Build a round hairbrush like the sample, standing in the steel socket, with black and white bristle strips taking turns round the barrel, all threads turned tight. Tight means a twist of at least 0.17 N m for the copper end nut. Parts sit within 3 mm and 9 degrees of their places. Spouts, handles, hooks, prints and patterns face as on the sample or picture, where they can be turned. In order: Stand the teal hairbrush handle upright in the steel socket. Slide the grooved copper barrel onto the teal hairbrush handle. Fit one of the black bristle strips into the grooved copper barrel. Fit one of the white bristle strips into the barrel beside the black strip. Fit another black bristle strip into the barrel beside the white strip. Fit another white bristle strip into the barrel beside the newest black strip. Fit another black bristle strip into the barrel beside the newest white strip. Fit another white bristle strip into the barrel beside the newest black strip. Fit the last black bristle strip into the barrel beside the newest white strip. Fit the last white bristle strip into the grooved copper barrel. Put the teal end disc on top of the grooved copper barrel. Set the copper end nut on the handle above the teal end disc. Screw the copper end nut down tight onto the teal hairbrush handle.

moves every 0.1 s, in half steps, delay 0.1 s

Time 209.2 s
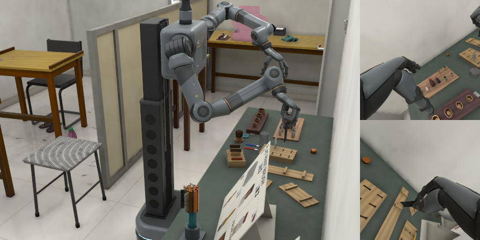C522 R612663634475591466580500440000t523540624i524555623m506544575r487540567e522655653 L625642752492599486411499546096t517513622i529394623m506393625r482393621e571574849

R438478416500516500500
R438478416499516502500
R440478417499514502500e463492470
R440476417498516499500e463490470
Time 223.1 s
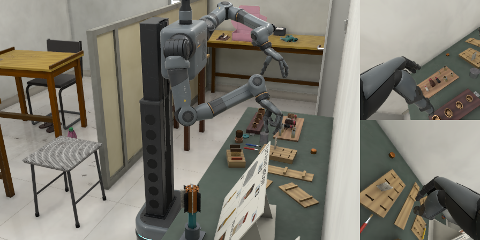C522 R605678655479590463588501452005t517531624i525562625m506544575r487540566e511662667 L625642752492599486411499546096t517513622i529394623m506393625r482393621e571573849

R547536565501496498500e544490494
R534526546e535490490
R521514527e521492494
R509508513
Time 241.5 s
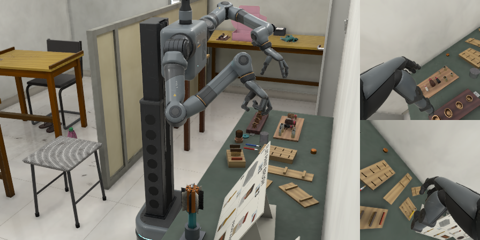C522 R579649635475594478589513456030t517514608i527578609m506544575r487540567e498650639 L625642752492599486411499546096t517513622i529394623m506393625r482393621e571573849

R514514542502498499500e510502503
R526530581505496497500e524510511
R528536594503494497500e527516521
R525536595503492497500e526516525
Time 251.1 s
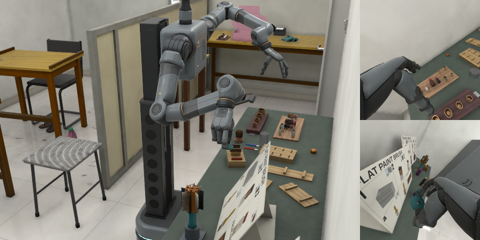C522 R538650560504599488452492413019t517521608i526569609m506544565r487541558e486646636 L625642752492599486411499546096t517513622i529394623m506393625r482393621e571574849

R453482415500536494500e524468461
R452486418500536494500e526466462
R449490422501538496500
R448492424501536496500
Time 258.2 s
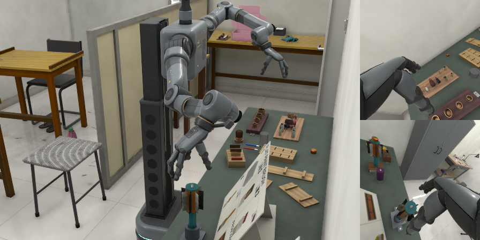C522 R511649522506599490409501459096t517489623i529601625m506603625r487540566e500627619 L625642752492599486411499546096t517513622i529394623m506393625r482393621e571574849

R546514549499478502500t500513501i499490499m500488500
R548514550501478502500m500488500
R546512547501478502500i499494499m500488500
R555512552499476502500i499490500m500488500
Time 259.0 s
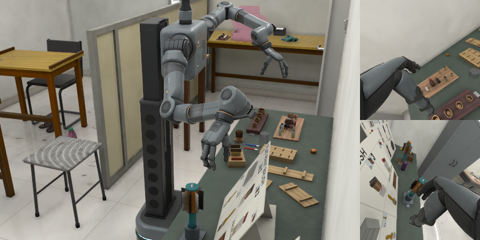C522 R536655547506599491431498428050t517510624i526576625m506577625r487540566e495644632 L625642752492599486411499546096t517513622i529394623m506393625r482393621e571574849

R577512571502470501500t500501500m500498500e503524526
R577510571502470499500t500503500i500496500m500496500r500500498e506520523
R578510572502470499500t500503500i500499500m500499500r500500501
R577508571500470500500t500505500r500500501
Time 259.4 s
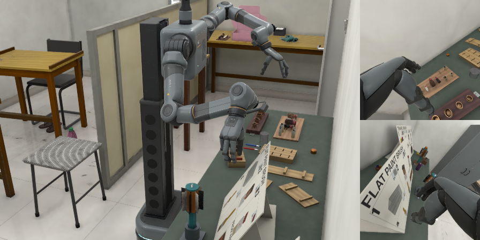C522 R553658563507600494449498414042t517515624i526573625m506573625r487540566e496648637 L625642752492599486411499546096t517513622i529394623m506393625r482393621e571573849

R577506571500472500500t500502500i500500499r500500501
R577508571502472501500t500502500i500501500m500501500
R577508571502472501500e518508510
R577508571502472501500e521506506
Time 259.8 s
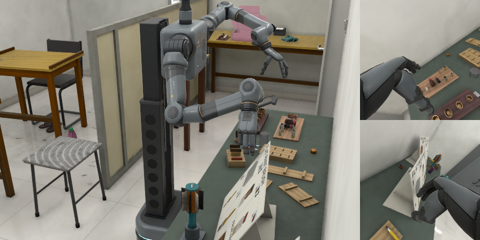C522 R568659578508600495467498406040t517518624i526574624m506574625r487540567e499651640 L625642752492599486411499546096t517513622i529394623m506393625r482393621e571574849

R575506571502472501500t500501500e525506508
R577506571502472501500e528504511
R578508574502472501500e533502510
R576510573502472501500
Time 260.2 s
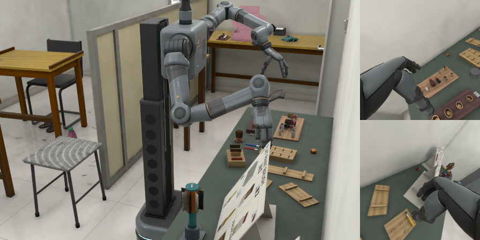C522 R585661594507600498488499401040t517519624i526575625m506575625r487540567e505652641 L625642752492599486411499546096t517513622i529394623m506393625r482393621e571573849

R575510571501474502500
R577510571499472502500
R576512573499472502500
R574514573501472502500
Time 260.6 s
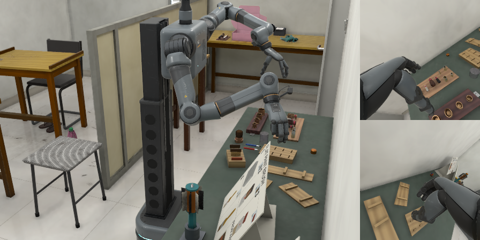C522 R604664612505600499511498401039t517519624i526575625m506575625r487540567e516652645 L625642752492599486411499546096t517513622i529394623m506393625r482393621e571573849

R576514573501472502500e543494509
R576516573499470502500
R574518573499470502500
R574518573501472502500
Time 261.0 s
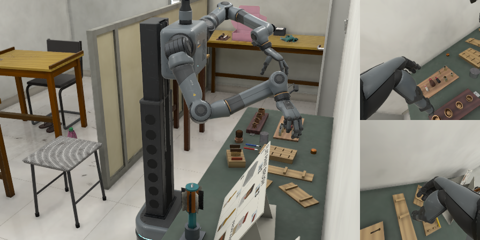C522 R621668628503600500534499406039t517519624i526575625m506575625r487540567e526650648 L625642752492599486411499546096t517513622i529394623m506393625r482393621e571574849

R572520572501472502500
R574522573499470502500
R575526571500468500500
R573528570500468500500e544482520
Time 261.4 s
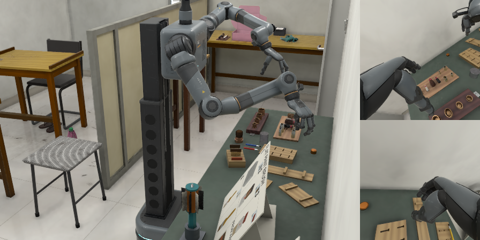C522 R636672642500600500551500414039t517519624i526575625m506575625r487540567e535649651 L625642752492599486411499546096t517513622i529394623m506393625r482393621e571574849

R571530568500470500500e544478520
R570532565500470500500
R565532560501472498500
R552530547501476498500
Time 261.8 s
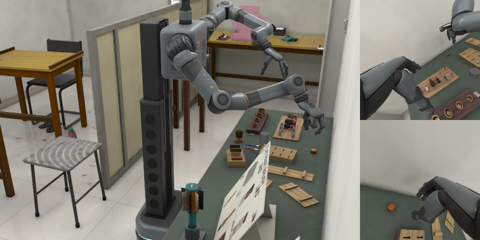C522 R651679657499600500570500428039t517519624i526575625m506575625r487540567e545644657 L625642752492599486411499546096t517513622i529394623m506393625r482393621e571573849

R539534537501480498500
R527552523501488498500
R514566510501494498500
R505558504
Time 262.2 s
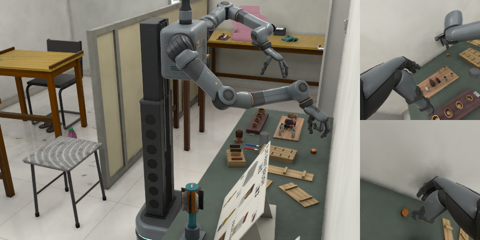C522 R659688664500600499578500438039t517519624i526575625m506575625r487540567e551641662 L625642752492599486411499546096t517513622i529394623m506393625r482393621e571573849

R502538501
R500518500
hold
R498500499
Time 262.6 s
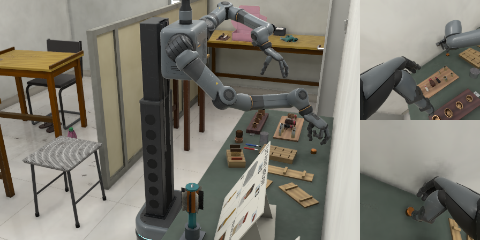C522 R660696664500600500579500438039t517519624i526575625m506575625r487540567e551642665 L625642752492599486411499546096t517513622i529394623m506393625r482393621e571573849

hold
hold
hold
R498508499
R494518500
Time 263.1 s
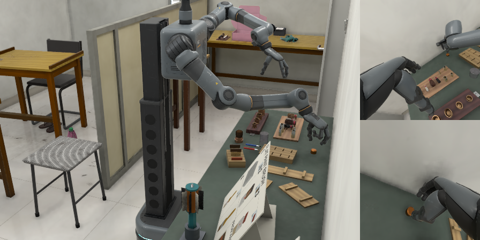C522 R660696664500600500579500438039t517519624i526575625m506575625r487540567e551642665 L625642752492599486411499546096t517513622i529394623m506393625r482393621e571573849

R492532500
R492540500
R496542501502500501500
R498536499
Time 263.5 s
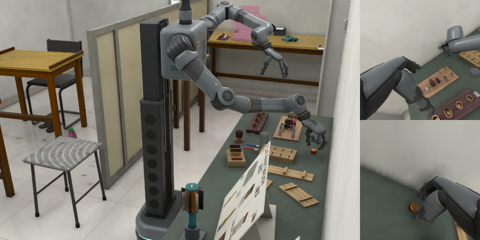C522 R658704664500600500579500438039t517519624i526575625m506575625r487540567e550643666 L625642752492599486411499546096t517513622i529394623m506393625r482393621e571573849

R501526498
R500516500
R499508502
hold
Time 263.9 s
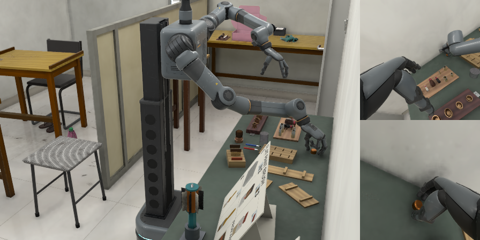C522 R658708664500600500579500438039t517519624i526575625m506575625r487540567e550643667 L625642752492599486411499546096t517513622i529394623m506393625r482393621e571573849

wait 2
Rt500505500i500495500m500495500
hold
Rt500505500i500495500m500495500
Rt500505500i500495500m500495500
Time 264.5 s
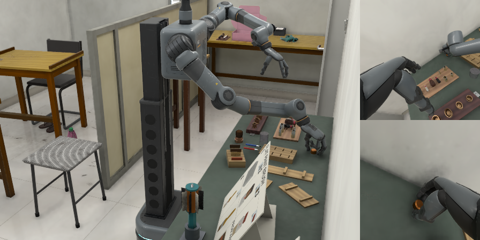C522 R658709664500600500579500438031t517523624i526571625m506570625r487540567e550643668 L625642752492599486411499546096t517513622i529394623m506393625r482393621e571573849

Rt500504500i500495500m500495500
Rt500505500i500495500m500495500
Rt500505500i499495500m500495500
Rt500501500i500499500m500499500
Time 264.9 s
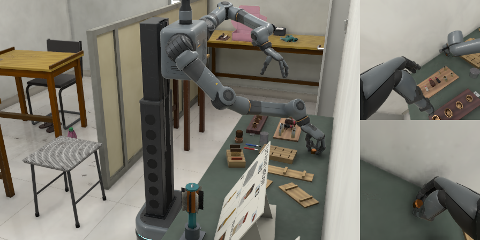C522 R658709664500600500579500438023t517526624i525566625m506565625r487540567e550643668 L625642752492599486411499546096t517513622i529394623m506393625r482393621e571573849

Rt500507498i500496499m500497499r500500499
Rt501515496i500494498m500494497r500500497
Rt502519494i499491497m500492496
Rr500500497
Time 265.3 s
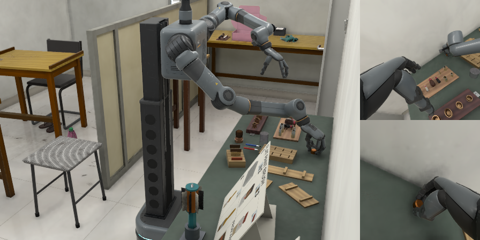C522 R658709664500600500579500438020t517528624i525565625m506564625r487540565e550643668 L625642752492599486411499546096t517513622i529394623m506393625r482393621e571573849

Rt502518494i499490497m500491496r500500497
Rt501518495r500500497
Rm500491497r500500497
hold
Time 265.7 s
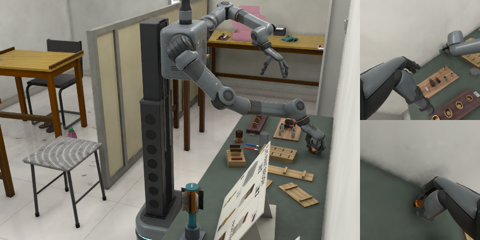C522 R658709664500600500579500438019t517529623i525565625m506564624r487540562e550643668 L625642752492599486411499546096t517513622i529394623m506393625r482393621e571573849

Rr500501497
R500496500
R500488500
R501482498r500501498
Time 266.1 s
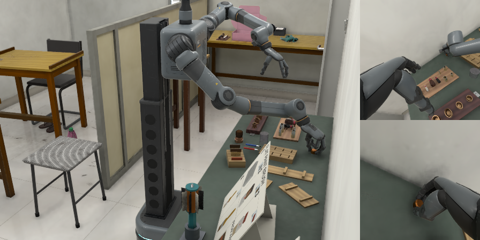C522 R658708664500600500579500438019t517529623i525565625m506564624r487541558e550643668 L625642752492599486411499546096t517513622i529394623m506393625r482393621e571573849

R500474500
R498460499
R500442500e496496478
R501430498
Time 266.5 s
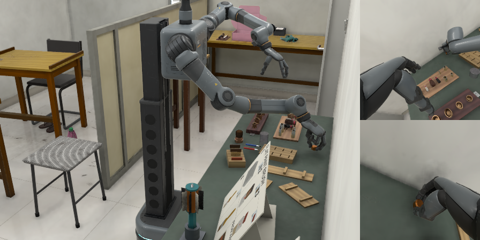C522 R658701664500600501579500438019t517529623i525565625m506564624r486542556e549643664 L625642752492599486411499546096t517513622i529394623m506393625r482393621e571574849

R500426500
R500440500
R500460500
R500478500
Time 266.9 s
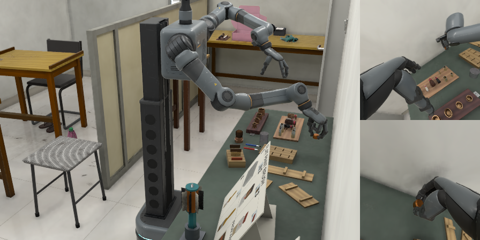C522 R658687664500600501579500438019t517529623i525565625m506564624r486542556e550642662 L625642752492599486411499546096t517513622i529394623m506393625r482393621e571574849

R500490500
hold
hold
hold
R500498500 L500496500
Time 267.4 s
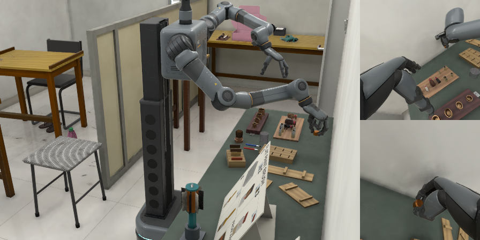C522 R658685664500600500579500438019t517529623i525565625m506564624r486542556e550642661 L625642752492599486411499546096t517513622i529394623m506393625r482393621e571574849

R500488500e499488498 L500488500e500488500
R500474500e499472498 L500474500e500474500
R498462499e499462498 L498462499e500462500
R498454499e501460498 L498454499e500458500
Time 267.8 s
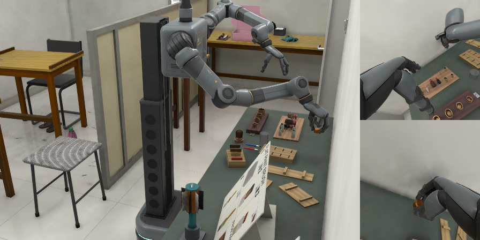C522 R658679664500600500579500438019t517529623i525565625m506564624r486542556e550637661 L625637752492599486411499546096t517513622i529394623m506393625r482393621e571568849

R498452499e501460498 L500450500e498458499
R500456500e500460500 L500456500e500460500
R500460500e499460502 L500462500e500460500
R499462502e500460500 L500462500e500460500
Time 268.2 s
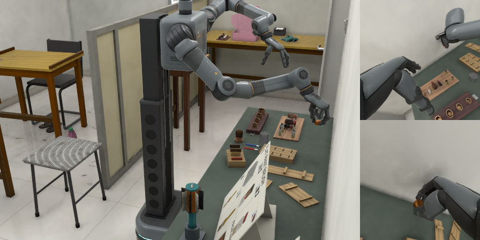C522 R658669664500600500579500438019t517529623i525565625m506564624r486542556e550628661 L625627752492599486411499546096t517513622i529394623m506393625r482393621e570559849

R500460500e500460500 L500460500e500460500
R500458500e500460500 L498460499e500460500
R500460500e500460500 L498460499e500460500
R500462500e500460500 L500460500e500460500
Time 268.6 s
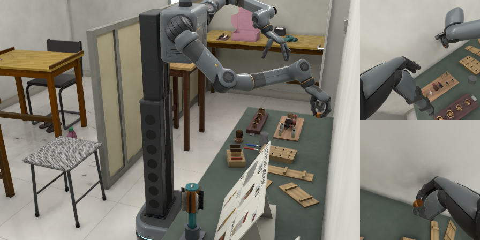C522 R658660664500600500579500438019t517529623i525565625m506564624r486542556e550619661 L625618752492599486411499546096t517513622i529394623m506393625r482393621e570550849

R500462500e498460499 L500460500e500462500
R500460500e498460499 L500460500e500462500
R498460499e498462499 L500462500e500460500
R498462499e498462499 L500464500e500460500
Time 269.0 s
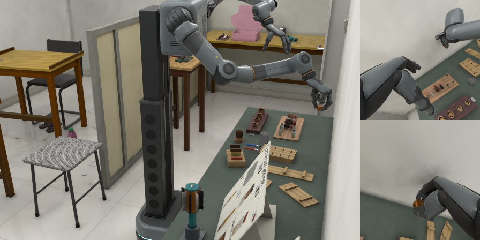C522 R658653664500600500579500438019t517529623i525565625m506564624r486542556e550612661 L625610752492599486411499546096t517513622i529394623m506393625r482393621e570544849

R500470500e499462502 L500470500e502464499
R500482500e499472502 L500482500e502474499
Re499488502 L500494500
hold
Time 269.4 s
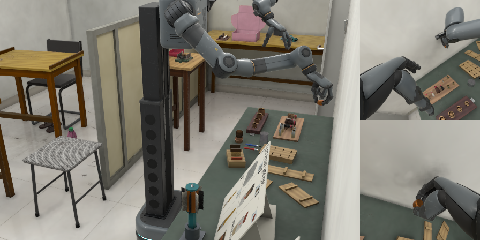C522 R658647664500600500579500438019t517529623i525565625m506564624r486542556e550604661 L625605752492599486411499546096t517513622i529394623m506393625r482393621e571536849

hold
hold
hold
R491492501500494500500
R482488503500488500500
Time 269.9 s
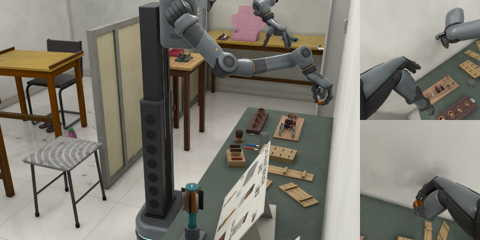C522 R658647664500600500579500438019t517529623i525565625m506564624r486542556e550604661 L625605752492599486411499546096t517513622i529394623m506393625r482393621e571536849

R467480505500482500500
R456474507500476500500
R456474506500474500500
R460476507502476501500
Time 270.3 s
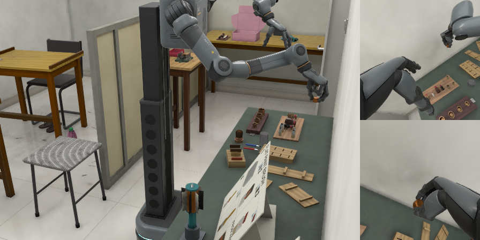C522 R650643666500600500587500452019t517529623i525565625m506564624r486542556e541608655 L625605752492599486411499546096t517513622i529394623m506393625r482393621e571536849

R456472507502474501500
R449468510501470502500
R443466510501466502500
R438464510502464501500
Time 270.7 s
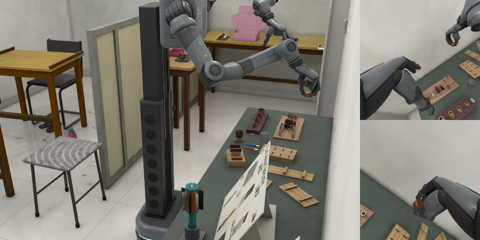C522 R640637668499600501596501471019t517529623i525565625m506564624r486542556e531610648 L625605752492599486411499546096t517513622i529394623m506393625r482393621e571536849

R436462512502462501500t503518495r500501500e454496459
R438462512501462502500
R440464513501464502500
R440462513502464501500
